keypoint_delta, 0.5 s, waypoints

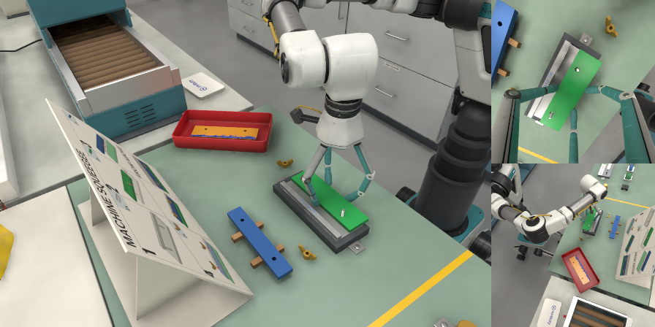R 141 543 517, 0 100 -1, 85 0 53, 59, tips 0 -41 199, 28 18 199, -28 18 198. Camera 1427, -5 66 75, 100 7 0

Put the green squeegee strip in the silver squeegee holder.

R500501500495500497504500502t500497500i503502500m498501500
